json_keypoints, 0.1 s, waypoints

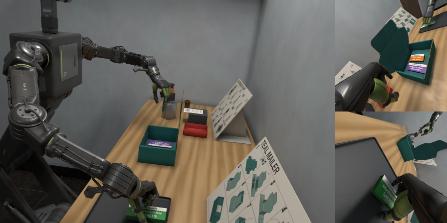R 538 -420 817, 42 3 -91, -4 100 1, 52, tips 14 1 124, 15 92 125, 6 44 74, -10 40 66, -21 39 59. L 478 222 983, 11 -9 -99, -77 62 -14, 25, tips 15 -19 124, 16 -75 125, 6 -43 74, -10 -40 67, -22 -39 60. Base. Camera 634 -1111 1394, -8 94 -32, 99 12 8
{"right": {"points": [487.6, -423.0, 926.2, 539.4, -456.0, 817.1, 536.6, -384.0, 817.8], "thumb": [13.8, 0.8, 124.1], "index": [15.1, 92.1, 125.5], "middle": [6.4, 43.6, 74.0], "ring": [-9.9, 40.4, 66.2], "little": [-21.4, 38.9, 59.4]}, "left": {"points": [464.5, 233.0, 1101.9, 460.6, 235.9, 979.9, 495.2, 208.2, 986.4], "thumb": [15.0, -19.1, 124.3], "index": [15.5, -74.7, 125.3], "middle": [6.2, -43.3, 73.9], "ring": [-9.8, -40.1, 66.6], "little": [-21.5, -39.2, 60.0]}, "base": [0.0, 0.0, 0.000]}

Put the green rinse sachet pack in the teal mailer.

{"right": {"points": [487.9, -423.0, 924.4, 539.2, -450.4, 815.1, 536.8, -389.6, 815.7], "thumb": [15.2, 10.0, 123.9], "index": [15.3, 84.9, 125.2], "middle": [6.5, 43.6, 74.1], "ring": [-9.9, 40.4, 65.6], "little": [-21.2, 38.9, 59.2]}, "left": {"points": [465.2, 234.0, 1101.6, 461.3, 236.5, 979.7, 495.1, 209.1, 985.9], "thumb": [14.5, -18.9, 124.2], "middle": [6.2, -43.2, 74.7], "ring": [-9.8, -40.1, 66.0], "little": [-21.0, -38.4, 59.2]}, "base": [0.0, 0.3, 0.001]}
